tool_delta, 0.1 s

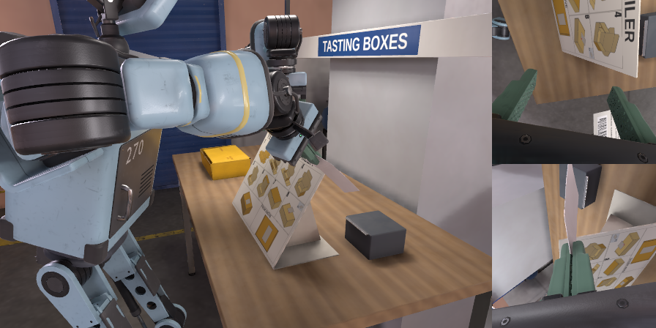R 134 206 655, 51 68 53, -54 73 -42, 0. L 81 163 783, 1 100 -1, 99 -1 -11, 80. Base. Camera 1326, -1 31 95, 100 4 0

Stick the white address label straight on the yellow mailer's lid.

R466496460493505499499 L500500500500500500500 B500500500
